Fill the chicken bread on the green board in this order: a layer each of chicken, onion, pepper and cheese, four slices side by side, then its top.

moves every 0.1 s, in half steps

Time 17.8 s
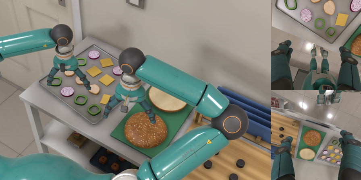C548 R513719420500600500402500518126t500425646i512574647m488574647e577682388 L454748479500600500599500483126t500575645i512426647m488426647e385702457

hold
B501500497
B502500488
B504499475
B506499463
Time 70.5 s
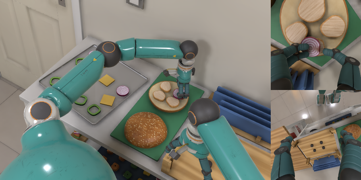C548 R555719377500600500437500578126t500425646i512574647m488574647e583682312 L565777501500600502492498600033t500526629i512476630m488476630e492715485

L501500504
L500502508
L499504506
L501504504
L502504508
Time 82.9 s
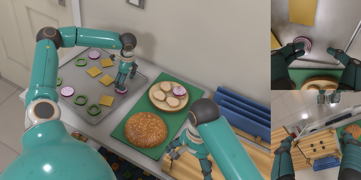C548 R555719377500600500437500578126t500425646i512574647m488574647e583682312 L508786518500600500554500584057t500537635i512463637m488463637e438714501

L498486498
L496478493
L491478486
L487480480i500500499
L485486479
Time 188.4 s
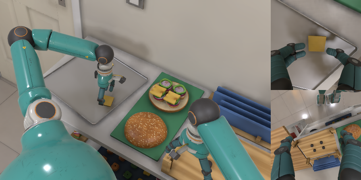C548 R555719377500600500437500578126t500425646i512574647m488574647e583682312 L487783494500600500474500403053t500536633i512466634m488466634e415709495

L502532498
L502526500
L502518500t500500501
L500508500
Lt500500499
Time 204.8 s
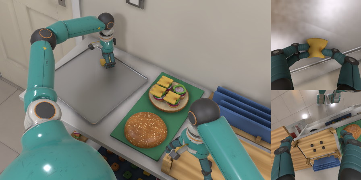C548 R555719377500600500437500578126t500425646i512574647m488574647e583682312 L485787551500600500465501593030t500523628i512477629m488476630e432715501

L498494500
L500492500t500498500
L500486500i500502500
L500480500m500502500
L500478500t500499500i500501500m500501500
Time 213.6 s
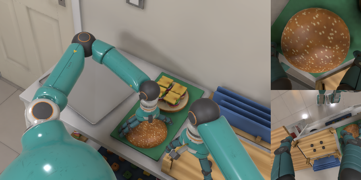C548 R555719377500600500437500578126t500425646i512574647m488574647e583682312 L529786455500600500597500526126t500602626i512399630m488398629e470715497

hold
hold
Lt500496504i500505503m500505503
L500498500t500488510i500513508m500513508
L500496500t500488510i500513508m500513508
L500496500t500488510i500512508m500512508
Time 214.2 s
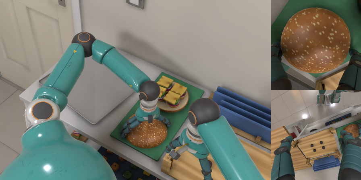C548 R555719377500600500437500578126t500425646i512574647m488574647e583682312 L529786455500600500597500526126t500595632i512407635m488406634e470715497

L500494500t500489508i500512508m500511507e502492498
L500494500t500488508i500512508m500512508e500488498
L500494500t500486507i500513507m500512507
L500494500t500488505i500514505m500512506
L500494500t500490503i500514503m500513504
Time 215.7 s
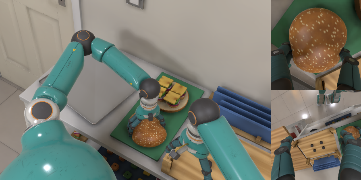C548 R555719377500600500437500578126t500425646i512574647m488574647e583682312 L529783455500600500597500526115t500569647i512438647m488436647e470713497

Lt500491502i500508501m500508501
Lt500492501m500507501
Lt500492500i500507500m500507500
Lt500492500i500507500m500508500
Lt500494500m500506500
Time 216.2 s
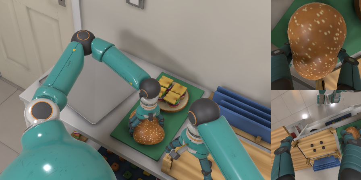C548 R555719377500600500437500578126t500425646i512574647m488574647e583682312 L529783455500600500597500526099t500560648i512445648m488443648e470713497

L500498500t500498499i500502500m500502500
L500494500t500504499i500494500m500496500
L500486500t500507498i500490499m500491499
L500478500t500506498i500490499m500491499
L500472500t500504499i500493499m500494499
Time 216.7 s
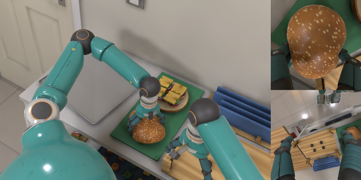C548 R555719377500600500437500578126t500425646i512574647m488574647e583682312 L529780455500600500597500526112t500566645i512437647m488436647e469711497

L500470500
L500472500i500498500
L500478500t500498500
L500488500t500497500i500501500
Lm500502501
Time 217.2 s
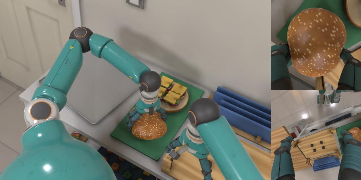C548 R555719377500600500437500578126t500425646i512574647m488574647e583682312 L529774455500600500597500526119t500568645i512432646m488433646e469709497

Lt500494502i500505502m500505502
Lt500490503i500507502m500508502
Li500507502m500508502
Lt500492501i500506501m500507501
Lt500495501
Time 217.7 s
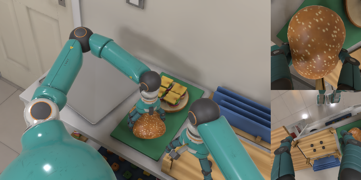C548 R555719377500600500437500578126t500425646i512574647m488574647e583682312 L529774455500600500597500526105t500560647i512438648m488439648e469709497

Lt500497500m500503500
Lt500499500i500501500m500501500
L500498500
L500488502t500500499
L503476505t500500499
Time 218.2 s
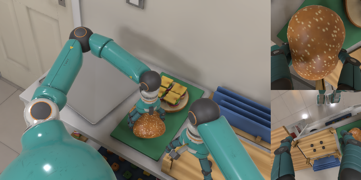C548 R555719377500600500437500578126t500425646i512574647m488574647e583682312 L529774455500600500597500526104t500560646i512438647m488440647e468708497

L509468514i500500499m500500499
L516462527
L526466543t500499500
L536476559i500501500
L543488570
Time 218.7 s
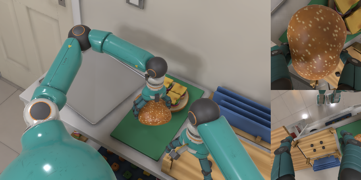C548 R555719377500600500437500578126t500425646i512574647m488574647e583682312 L535765465500600500597500526107t500562645i512437646m488438646e468706496

L546496576e514506497
L547500578500500500500e519502494
L547500580
L546500576
L543502570
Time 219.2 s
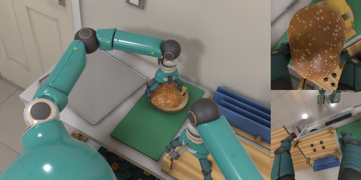C548 R555719377500600500437500578126t500425646i512574647m488574647e583682312 L547765486500600500597500526107t500562645i512437646m488438646e474708495

L536506557
L527508545
L517510531
L510512518500500500500
L506512507
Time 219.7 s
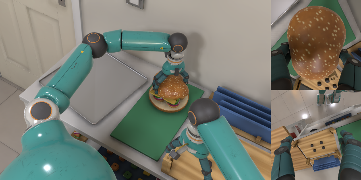C548 R555719377500600500437500578126t500425646i512574647m488574647e583682312 L554767498500600500597500526107t500562645i512437646m488438646e480712492

L502508502
L500504500502500500500
hold
hold
hold
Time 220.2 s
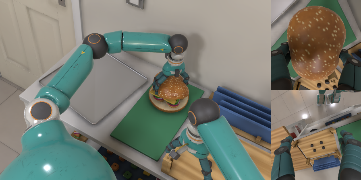C548 R555719377500600500437500578126t500425646i512574647m488574647e583682312 L554769498500600500597500526107t500562645i512437646m488438646e481712492

hold
L500500500t500499500i500501500
L500502500t500508499i500492499m500492499
L500504500t500523492i500475492m500474492
Lt500535483i500467486m500466486
L500502500t500531481i500468482m500468482
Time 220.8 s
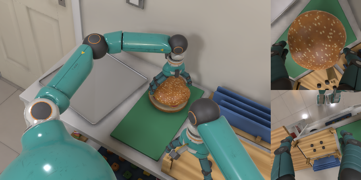C548 R555719377500600500437500578126t500425646i512574647m488574647e583682312 L554769498500600500597500526126t500590635i512411638m488411638e480712492

L500504500t500519486i500481488m500480487
L500506500m500491494
L500506500t500502498i500498498
hold
L500500500
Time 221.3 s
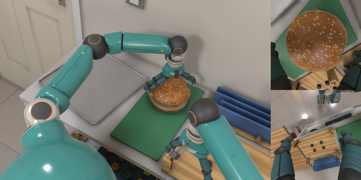C548 R555719377500600500437500578126t500425646i512574647m488574647e583682312 L554770498500600500597500526126t500601626i512398629m488397628e480713493

L500494500
L500486500
L500476500
L500466500
L494450499
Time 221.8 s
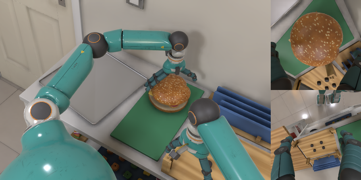C548 R555719377500600500437500578126t500425646i512574647m488574647e583682312 L554764498500600500597500526126t500601626i512399629m488397629e481711492

L487436497
L470428495
L453424490
L438430488
L427442486
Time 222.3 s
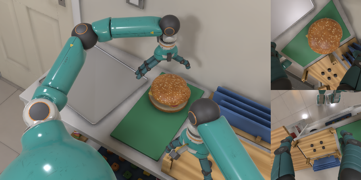C548 R555719377500600500437500578126t500425646i512574647m488574647e583682312 L542745495500600501597500526126t500601626i512399629m488397629e472702494

L420456483e425474515
L418468484
L429482487
L444492490
L461496492
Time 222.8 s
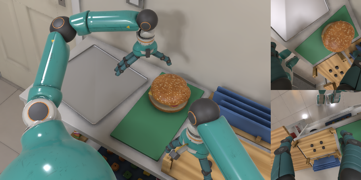C548 R555719377500600500437500578126t500425646i512574647m488574647e583682312 L523739491500600500597500526126t500601626i512399629m488397629e453698497

L476498495
L489500498
hold
L500500500
hold
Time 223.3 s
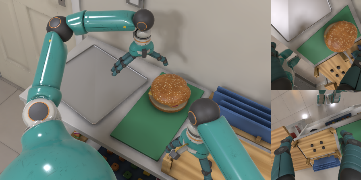C548 R555719377500600500437500578126t500425646i512574647m488574647e583682312 L521739491500600500597500526126t500601626i512399629m488397629e450698497

hold
hold
hold
hold
hold
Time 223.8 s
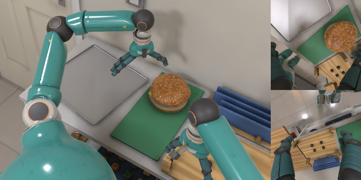C548 R555719377500600500437500578126t500425646i512574647m488574647e583682312 L521739491500600500597500526126t500601626i512399629m488397629e450698497

done
